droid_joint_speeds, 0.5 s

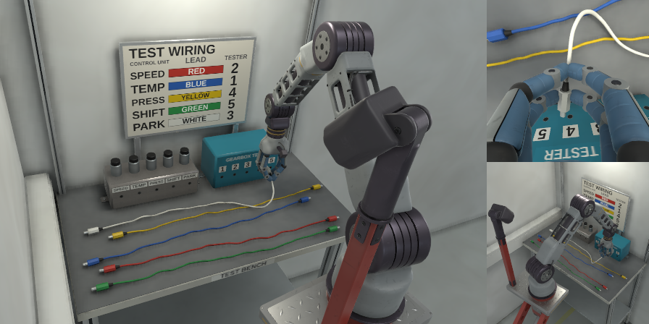R joints 14 43 101 0 41 -91, 745 -135 94, -7 2 -100, 24 97 0, 0, tips 19 -4 146, 18 6 146, -18 8 146, -18 -18 146. Torso joints 535. Base. Camera -125 626 905, 67 -49 -56, -53 -84 10

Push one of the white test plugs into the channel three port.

[-0.13, 0.17, -0.10, -0.03, -0.07, -0.21, 1.00, 0.000, 0.000, 0.000, 0.000, 0.000, 0.000, 0.000, 0.000, 0.000, 0.000, 0.000, 0.000, 0.000, 0.000, 0.000, 0.000]
